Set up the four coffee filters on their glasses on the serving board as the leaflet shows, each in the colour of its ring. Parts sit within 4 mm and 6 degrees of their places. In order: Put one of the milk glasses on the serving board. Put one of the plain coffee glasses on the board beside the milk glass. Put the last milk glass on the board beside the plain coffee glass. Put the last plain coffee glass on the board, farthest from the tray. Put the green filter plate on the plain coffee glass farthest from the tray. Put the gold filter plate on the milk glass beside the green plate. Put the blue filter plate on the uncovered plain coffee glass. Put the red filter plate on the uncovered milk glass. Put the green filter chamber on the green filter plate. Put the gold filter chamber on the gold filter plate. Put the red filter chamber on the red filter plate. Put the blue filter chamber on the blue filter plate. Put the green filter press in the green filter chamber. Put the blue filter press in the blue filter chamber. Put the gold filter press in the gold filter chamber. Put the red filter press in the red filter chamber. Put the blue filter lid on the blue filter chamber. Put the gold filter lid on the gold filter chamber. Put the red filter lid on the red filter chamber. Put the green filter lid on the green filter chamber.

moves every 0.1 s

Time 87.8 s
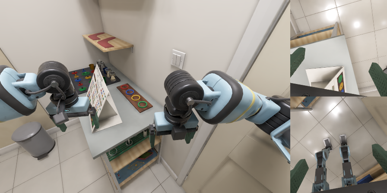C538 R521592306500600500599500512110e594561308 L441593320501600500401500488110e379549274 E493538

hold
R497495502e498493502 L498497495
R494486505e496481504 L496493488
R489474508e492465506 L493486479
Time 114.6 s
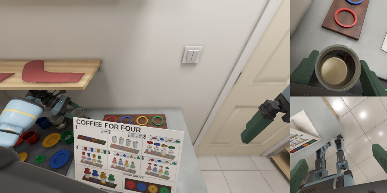C540 R564553277500600501592500461110e631521244 L407630366566574510515500401066e384592284 E515540

L532496504500505500500
L542494506500507500500
L546493506500508500500
L538492504500506500500
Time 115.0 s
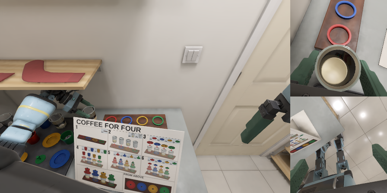C540 R564553277500600501592500461110e631521244 L425628368567574503505500400066e390593289 E515540

L525494502500504500500
L512497501
hold
hold
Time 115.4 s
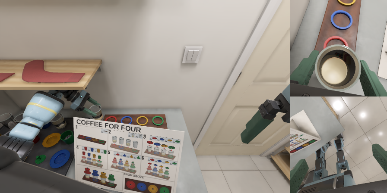C540 R564553277500600501592500461110e631521244 L432626369567575501501500400066e393593292 E515540

L511500500e507505501
L523501501
L531503501
L533505502
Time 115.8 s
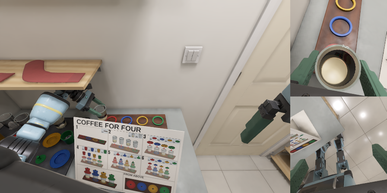C540 R564554278500600501592500461110e631521245 L438627369567575501501500400066e397596293 E515540

L528508501
L519510501
L510510500
L503510500
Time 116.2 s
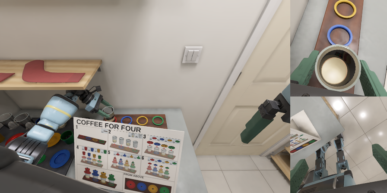C540 R564554278500600501592500461110e631521245 L450631370567574501501500400066e401599293 E515540

L500510500
L500509500
L500505500
hold
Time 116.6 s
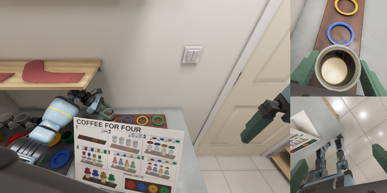C540 R564554278500600501592500461110e631521244 L450635370567574501501500400066e402599293 E515540

hold
L500501500500500501516
hold
L500500500500500500500
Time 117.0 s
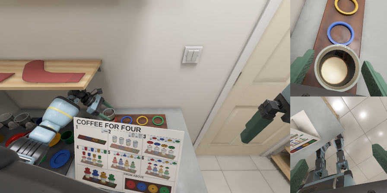C540 R564554278500600501592500461110e631521245 L450635370566575501501500400082e402599293 E515540

hold
hold
hold
L499491500
L499482499
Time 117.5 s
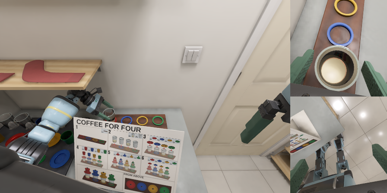C540 R564554278500600501592500461110e631521244 L450634370567575501501500400082e401599293 E515540

L495478495500500497500
L491480490500501493510e491502492
L487481489500502490500e491503490
L488482490500503488500
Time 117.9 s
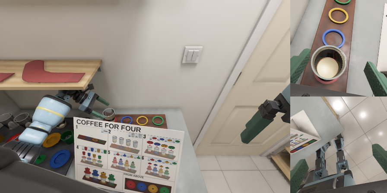C540 R564554278500600501592500461110e631521245 L445623366575567500500500400092e397599290 E515540

L496487498500503491500
L505496507499502497500
L512508511500500505500
L513517510500498511500
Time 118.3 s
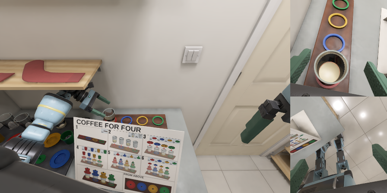C540 R564554278500600501592500461110e631521244 L448624368574567499498500400092e399598293 E515540

L509517507500497512500
L504512504501497509500
L502507501
L500503500500499501500
